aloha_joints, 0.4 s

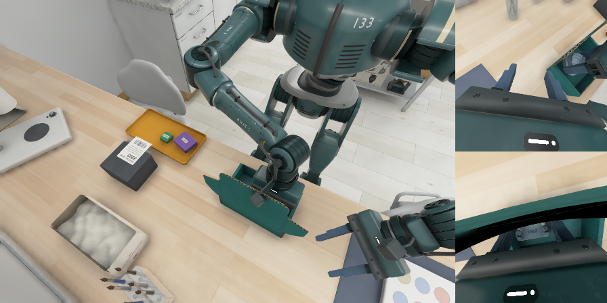R joints 88 5 -96 77 78 -80 74, 516 39 70, 21 0 -98, -1 -100 0, 71. L joints 82 57 -87 95 98 -44 -18, 573 193 131, 44 -55 -71, -77 -63 1, 58. Torso joints 397. Base. Camera 730 66 646, -45 -31 -83, -50 86 -5
[1.431, 0.989, -1.513, 1.661, 1.715, -0.769, -0.311, 0.53, 1.535, 0.093, -1.680, 1.340, 1.362, -1.390, 1.295, 0.64, 0.397, 0.000, 0.000, 0.000]

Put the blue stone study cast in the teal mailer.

[1.432, 0.990, -1.513, 1.662, 1.714, -0.770, -0.311, 0.53, 1.481, 0.081, -1.728, 1.314, 1.321, -1.326, 1.302, 0.52, 0.396, 0.000, 0.000, 0.000]
